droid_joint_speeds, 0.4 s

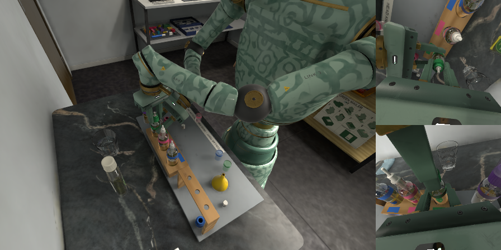R joints 30 30 -65 109 -5 -70 89, 505 -85 78, 87 17 -46, 19 -98 0, 36. L joints 70 -12 -66 56 92 -119 -154, 505 -84 131, 0 0 -100, 96 27 0, 26. Torso joints 322. Base. Camera 645 370 607, -35 -57 -74, -88 47 6

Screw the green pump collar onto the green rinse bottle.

[0.00, 0.00, 0.00, 0.00, 0.00, 0.00, 0.00, 0.74, 0.01, 0.00, 0.00, -0.01, 0.01, 0.01, 1.70, 0.65, 0.000, 0.000, 0.000, 0.000]
